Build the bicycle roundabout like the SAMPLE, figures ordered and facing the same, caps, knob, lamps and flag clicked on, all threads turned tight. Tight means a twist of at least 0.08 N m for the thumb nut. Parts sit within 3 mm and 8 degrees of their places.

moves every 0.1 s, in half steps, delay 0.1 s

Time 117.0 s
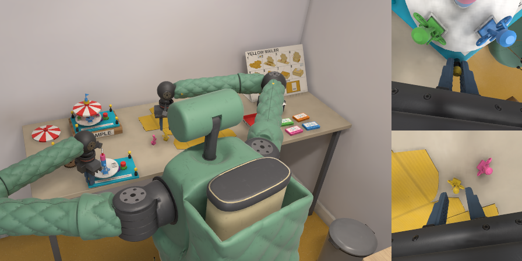C535 R479771634500600500402500479032e605703640 L405783546500600501582500442013e335724442

L500498500500500500500
hold
hold
hold
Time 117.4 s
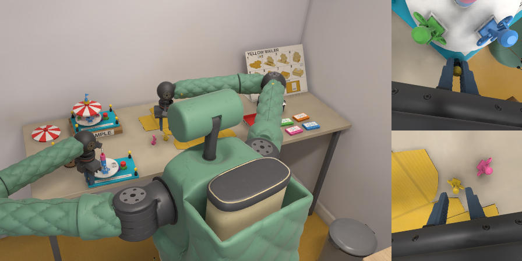C535 R479772635500600500402500479032e604704640 L405783546500600500582500442013e335725442

hold
hold
R503506499 L503498497500500500511
R503516497
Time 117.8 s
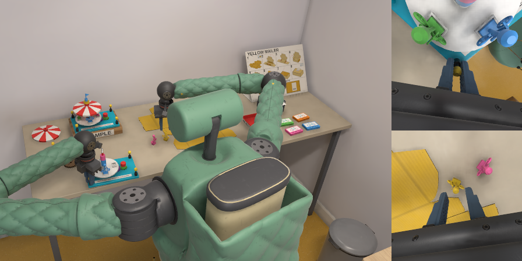C535 R479772634500600500402500479032e605703640 L405783546500600501582500442013e335725442

R505522498 L501496498
R503520499 L500494500
R503516499 L501484498
R501510498500500500468 L501470498
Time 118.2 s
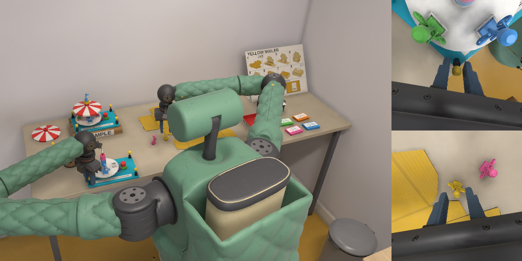C535 R479776634500600500402500479032e605705640 L405783546500600501582500442024e335725441

L500452500
L495440507
L477448526
L457464546e500484528
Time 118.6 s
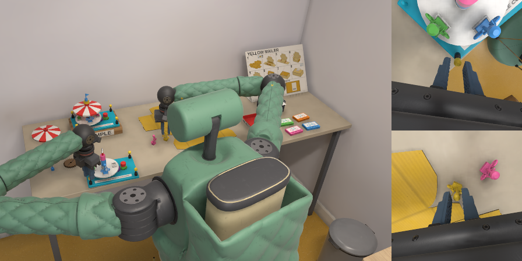C535 R479778634500600500402500479011e605706640 L405774547500600501582500442024e334721442

L440480563e500488534
R503496499 L430490572500500500504
R503482499e493494502 L429496574
R500466496500502500500e489482502 L427494575500500500506
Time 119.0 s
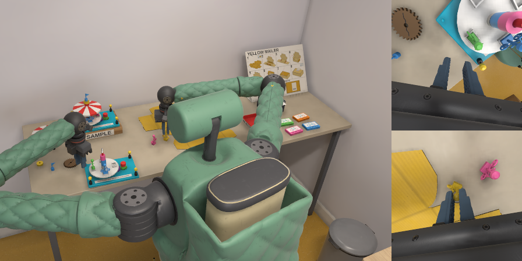C535 R479778634500600500402500479011e605707640 L394769557500600500582500442024e334719447

R492444488501514498500 L427496573
R482428480501530496500 L427498575501500503500
R462430466501546496500 L427496573
R442446450502556494500 L427496575
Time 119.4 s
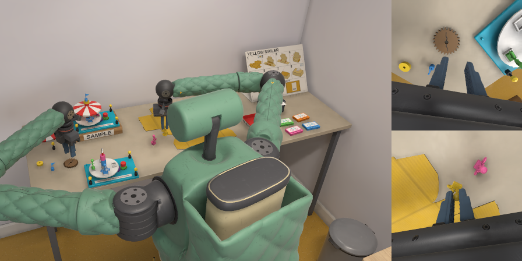C535 R477767633501600500401501490011e602701640 L376769576501600500581499442031e335718456

R433466445502562494500e404474515 L426496577e509504566
R435482445500564494500e406478511 L427498575e512498569
R441490446500564496500e412488507 L430498572e516500570
R443492446500564496500e414494506 L435502569e516506570
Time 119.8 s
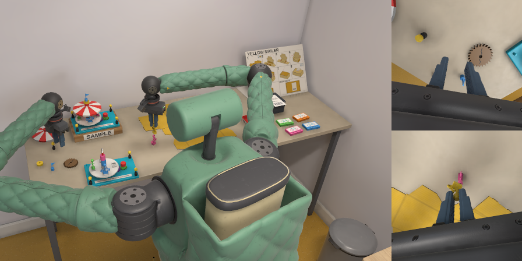C535 R464759622506600500406506534011e585695643 L360769593501600500582499442031e337718468

R446492450497562497500e420496502 L452514552e517512558
R445492449497564497500 L467526537
R445494449497566497500 L483526517
R444494451497566497500 L494520504
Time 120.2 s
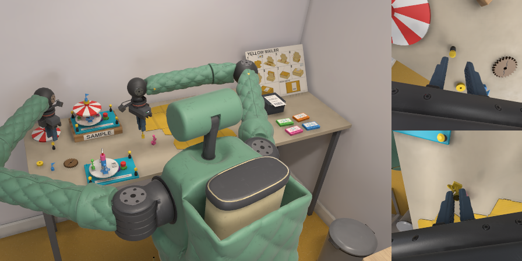C535 R453758612508600496428509569011e569692643 L349771604501600500581499442031e339719478

R446494452497564497500
R446494450495562496500e432496493 L504500500
R443492448494564498500
R438492449494564500500
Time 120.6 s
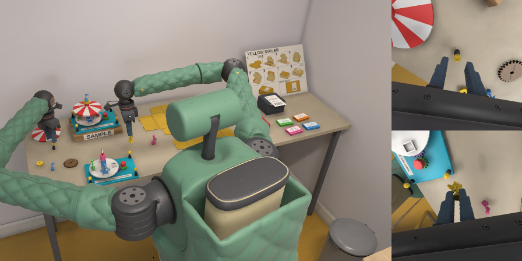C535 R438757600508599488475513596011e555690642 L347775605500600500582500442031e340720478

R433494445494564500500
R432494442496564500500
R432496442496558500500e429498484
R436502448496548500500e434502483
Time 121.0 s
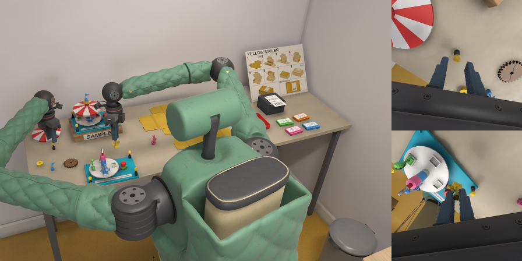C535 R424757588502598482523517596011e541688640 L348775606500600500582500442031e340720478

R450518457497538501500e445514488
R469532473497524501500e464520493
R487530489497512501500e479526498
R499522497499504502500e489524500
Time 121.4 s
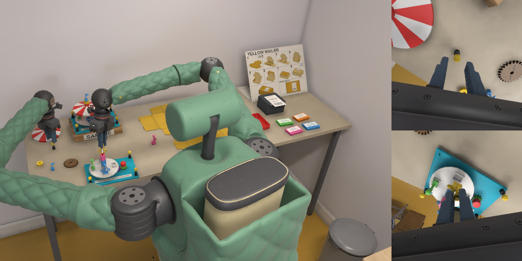C535 R412761579496598480549520585011e531688637 L348775605500600500582500442031e340720479

R504510500e493520502
R504502500e494512500
Re492510499
hold
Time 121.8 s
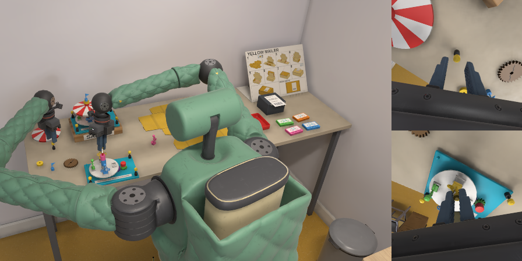C535 R412764579495598479550520584011e530690637 L348775606500600500582500442031e340720478

hold
hold
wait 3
L504496500
R504498500
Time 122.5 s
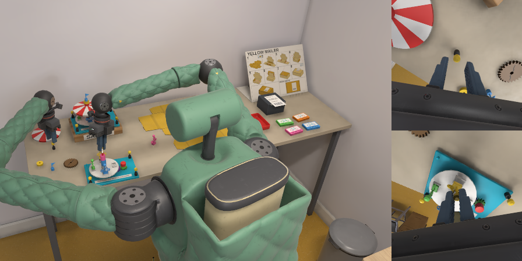C535 R412764579495598479550520584011e530690637 L348775606500600500582500442031e340720479

hold
hold
hold
R502498501
R499502502500502500500
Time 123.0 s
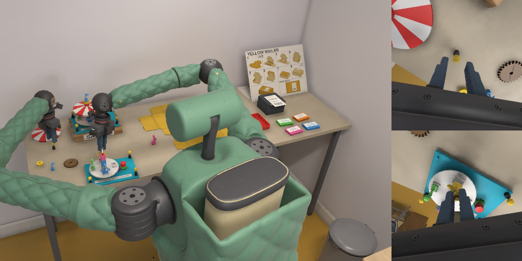C535 R412764579495598479550520584011e531690637 L348775606500600500582500442031e340720479

R499506502
R502508501
R504506501
R504502501
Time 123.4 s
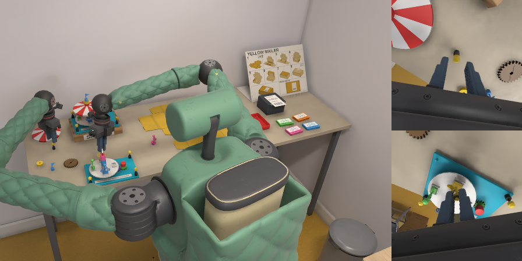C535 R412766580495598479551520584011e530691637 L348775606500600500582500442031e340720479

R504500501
R504500501
R503500499505500498500
R501500496511500498500
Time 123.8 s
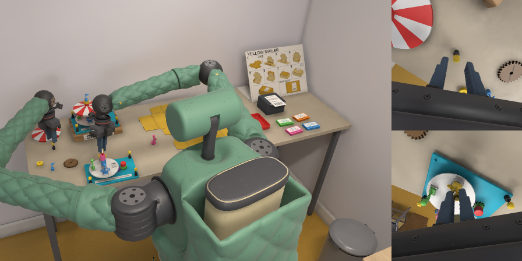C535 R412767580495598480551520584011e531692637 L348775606500600500582500442031e340720479

R500500494516500497500
R500500494517500496500
R501500492515500495500
R503500493514500497500
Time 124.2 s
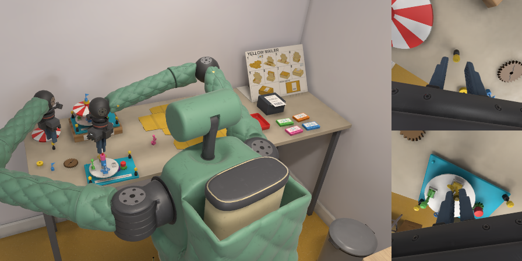C535 R411768579498600491551509585011e526687635 L348775605500600500582500442031e340720479

R501500492516500497500
R502500494511500498500
hold
hold
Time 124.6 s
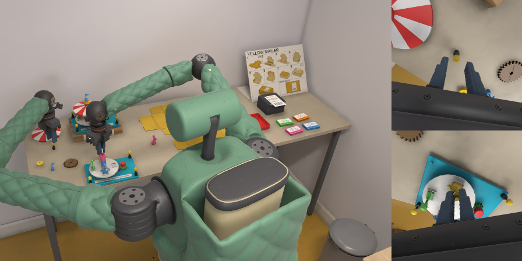C535 R411768578500600500552500586011e521683632 L348775606500600500581500442031e340720479

R502496501500500500511 L504506501
L502518501
L502530501498500499500
R503496499 L502534501
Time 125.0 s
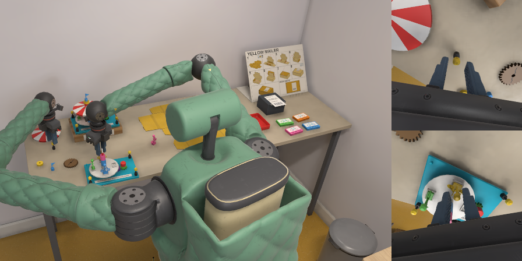C535 R411768578500600500552500586022e521682632 L348779606500600500582500442031e340721479

R504484500 L502532501
R507472503 L503524499
R525468518 L503514499
R547470539 L503506499500500500469
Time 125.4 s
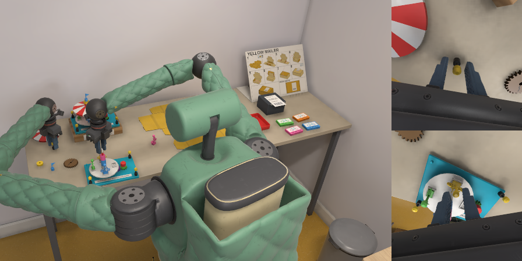C535 R412765578500600500552500586022e522681632 L348786606500600499581499442031e340725479

R570480559e574498524 L503500499
R581492567500500500505
R583500570
R584502572500500500509
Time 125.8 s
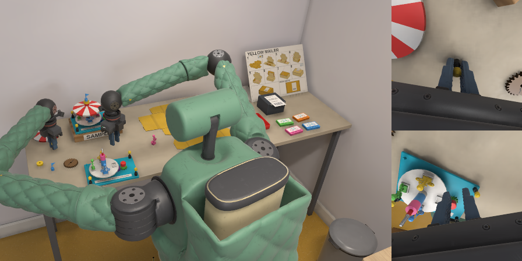C535 R427762591500600500552500586025e539679637 L348786606501600499581499442013e340726479

R583502570
R584502572e591514513 L502494501
R581502567 L502486501
R584500571 L503472497e503490514
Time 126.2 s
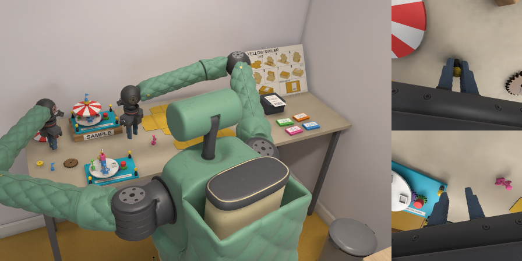C535 R444763607500600500552500586031e561681641 L348786606501600499581499442013e340726479

R583504570 L511458493500504500500e502486507
R576508565 L522450487500510500500e499482502
R562520551 L545458472500520500500
R542528535 L568468457500528500500
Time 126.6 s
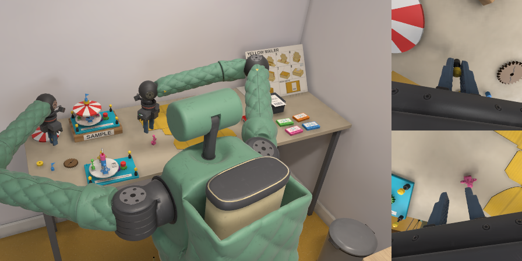C535 R460764620500600500552500586031e582684641 L350779604500600500579499439013e340721478

R521528517 L577478448500536500500
R507522505 L583484444500542500500
R500510500 L583486444498544499500e495500479
L583488444499546497500e498498489
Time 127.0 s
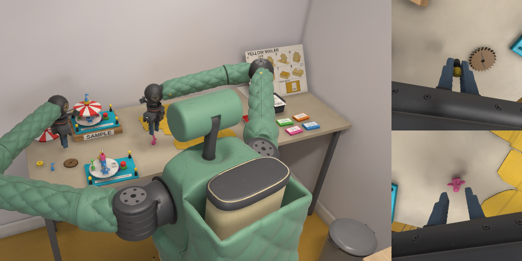C535 R465771625500600500552500586031e588688641 L366774594499600500561501421013e338720471

L587488445499546497500e497500486
L585488445498542499500e498506489
R501496498 L579494451500534500500e500506496
L568504457500528500500e499506497
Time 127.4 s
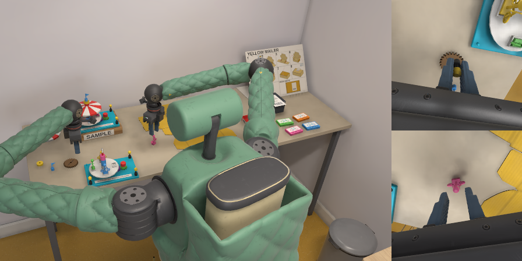C535 R465771625500600500552500586031e588688642 L386771581500600500529500404013e337719466

Re487506501 L546522468499518497500
L525528484499510497500
L509528493500504500500
L504522495
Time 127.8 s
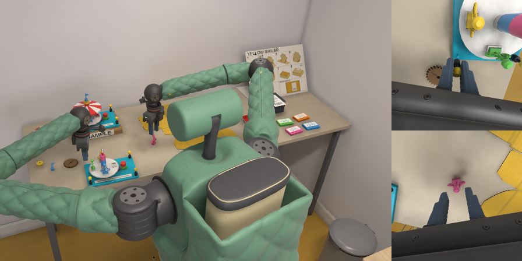C535 R465771625500600500552500586031e588688641 L394777576500600499517499401013e336720464

L501508498
hold
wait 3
R501498498
R499498497 L501498498
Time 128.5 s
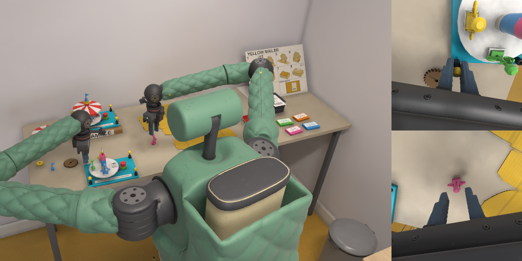C535 R465771625500600500552500586031e588688641 L394779576500600500517500401013e336722464

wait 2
R503498499
hold
L502500501
L503502499
L503506499
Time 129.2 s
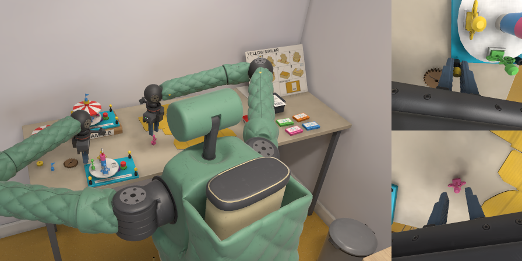C535 R465771625500600500552500586031e587688642 L394779576500600500517500401013e336722464

L503508499
L503508499
L503508499
L503508499
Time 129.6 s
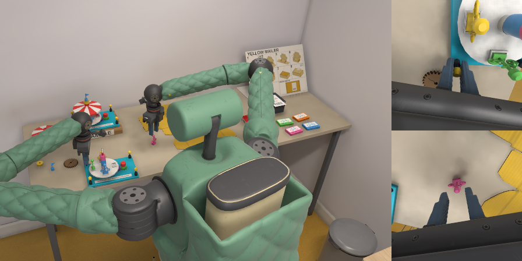C535 R465771625500600500552500586031e587688642 L394781576500600500517500401013e337723464

L501508498
L501508498
L501508498
L501514498
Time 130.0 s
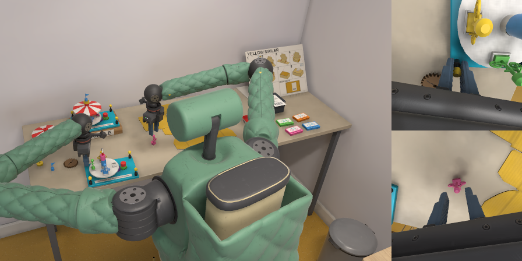C535 R465771625500600500552500586031e587688642 L394783576500600500517500401013e337724464

L501518498
L501522498
L500498500
hold
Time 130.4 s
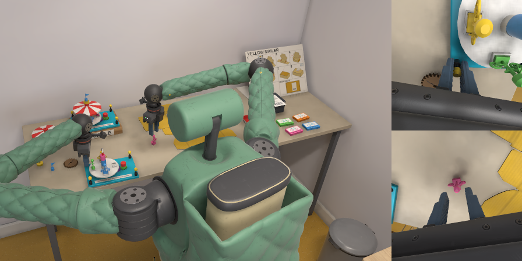C535 R465771625500600500552500586031e587688642 L394783576500600500517500401013e337724464

hold
hold
hold
hold
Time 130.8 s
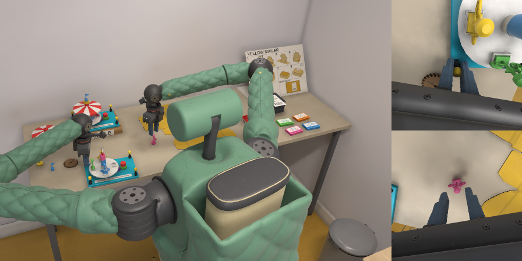C535 R465771625500600500552500586031e587688642 L394783576500600500517500401013e337724464

R501508498 L503498497500500500511
R500518500
R502522501 L501498498
R503522499 L500494500
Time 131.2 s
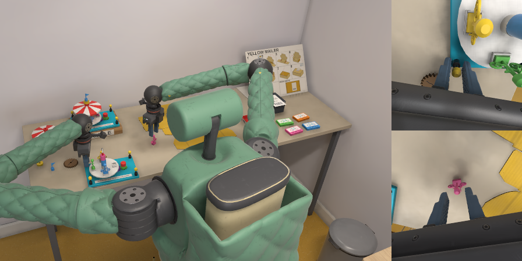C535 R465773625500600500552500586031e587689642 L395784576500600500517500401024e337724464

R501518498 L501482498
R501510498500500500469 L503466499
L499448502
L493438508
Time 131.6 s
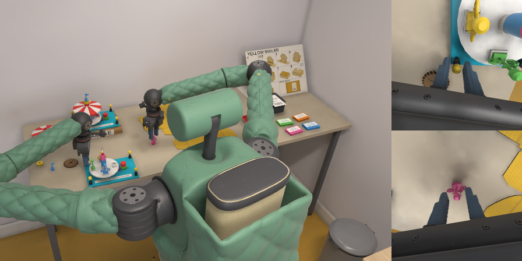C535 R465777625500600500552500586031e586691642 L394781576500600500517500401024e337723463

L468450528
L441466553500500500503e505486532
L421484573e508488546
R500496500 L408494585500500500510
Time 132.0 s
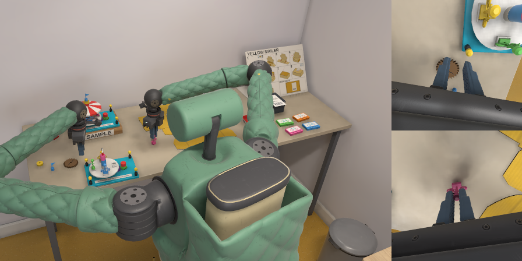C535 R465777625500600500552500586011e586691642 L389771580500600500517500401024e337719466

R503484499 L405496588
R501468496500498500500 L405496586502500501506
R493454485501492503500e487482499 L405496586e521500574
R482448469500486504500e477478500 L405496586e524496584
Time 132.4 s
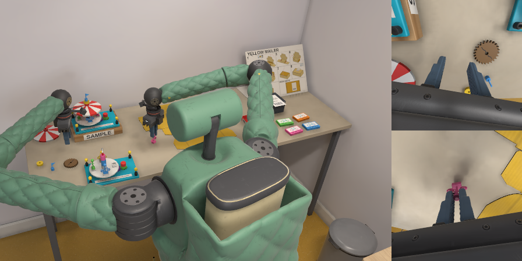C535 R465775625500600500551500586011e587690642 L366770601501600499517499401040e339718477

R461452445500474506500e456484503 L402496589e529498592
R446464424497464507500e438494504 L402500589e538504598
R438472415496456509500 L409500583e543502602
R437476412496452511500 L418504574e547506597
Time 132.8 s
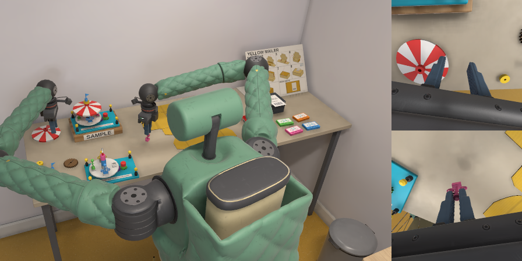C535 R457765614496600499534502594011e580685642 L345769621501600499517499401040e345717494

R439476408496448511500 L436514557e544512587
R437476407494448511500 L457524539
R437478406492448510500 L478528519
R439478408492452510500 L495522507
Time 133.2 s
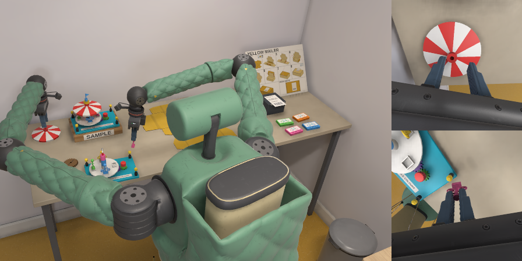C535 R443761595490599493496507600011e565685642 L331773634501600499517499401040e352717508

R443482414493460508500e419518495 L501512498
R450492423493468506500e424516492
R467510447496478505500
R480528467497486503500
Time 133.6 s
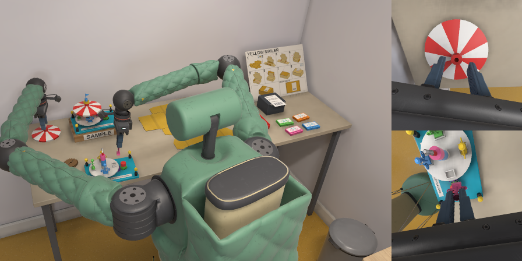C535 R430758577488598485466511593011e549686641 L329777635501600500517500401040e353719509

R494528487497494501500
R500522496
R503510499
R503502499
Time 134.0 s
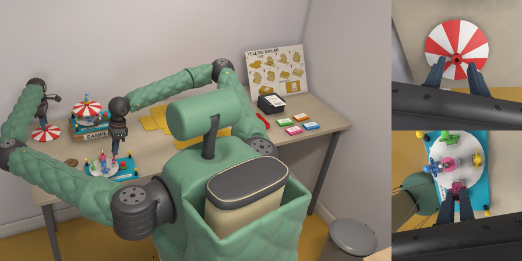C535 R427764573488598482459512591011e544691641 L330777635500600500517500401040e353719509

hold
hold
hold
hold
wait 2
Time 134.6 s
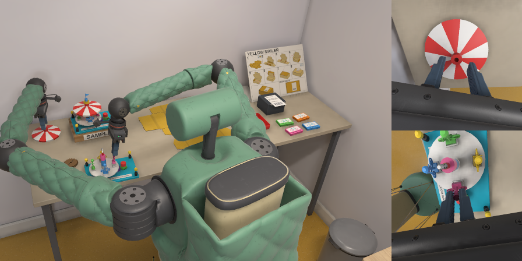C535 R427764573488598482460512591011e543691641 L329777635500600500517500401040e353719509

R504496500 L504496500
hold
L504494500
R503498499
L503496499
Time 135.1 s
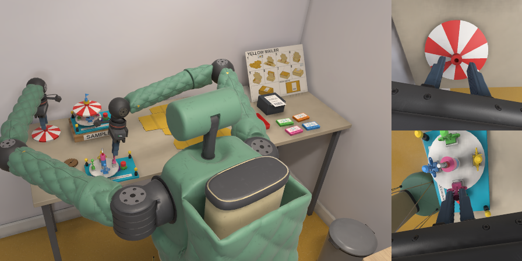C535 R427764573488598482460512591011e544691641 L330776635500600500517500401040e353719509

hold
R503502499
R503506499503498499500
R503508499
R503508499500500500500
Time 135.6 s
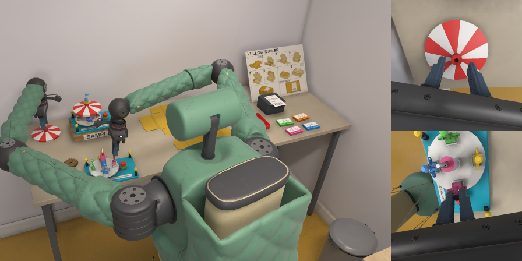C535 R427765573489598483459511591011e543691641 L330776635500600500517500401040e353719509

hold
R504500501
R504500501502500501500
R504500501503500499500
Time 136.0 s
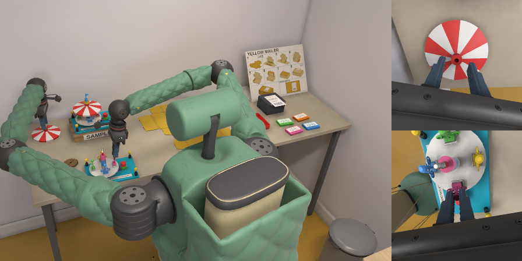C535 R427767573489598483459511591011e543692641 L330776635500600500517500401040e353719509

R501500498507500494500
R500500496512500492500
R498500493514500492500
R498502493514500492500
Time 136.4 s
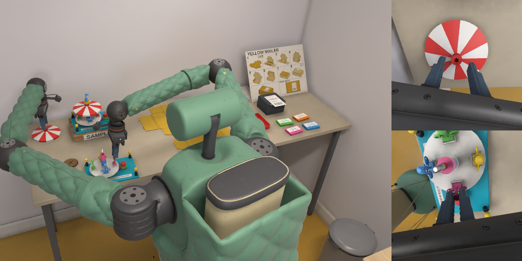C535 R427767573493599488459508591011e539690640 L330776635500600500517500401040e353719509

R498502495514500490500
R498500493514500490500
R500498496511500493500
hold
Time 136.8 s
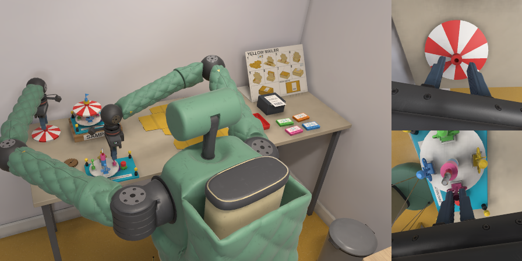C535 R426768571499600498460501592011e531685636 L330776635500600500517500401040e353719509

R503498499
R504498500500500500500
hold
hold
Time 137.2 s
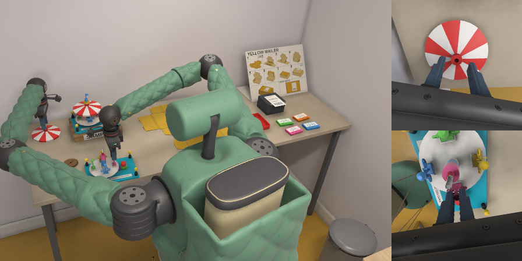C535 R426769571501600500460500592011e530684636 L330776635500600500517500401040e353719509

hold
R501498498500500500511 L503504499
L503514499
L503520499
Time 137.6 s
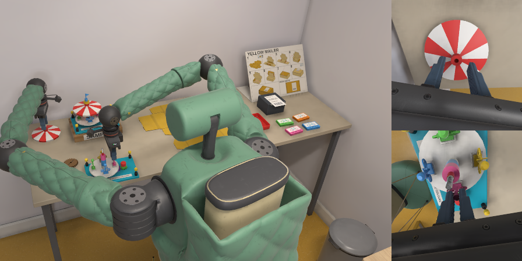C535 R426769571501600500460500592011e530684636 L330777635500600500517500401040e353719509

R503494499 L503518499
R504484500e502498501 L503514499
R508474501e504492500 L503506499500502500460
R524464509e526490506
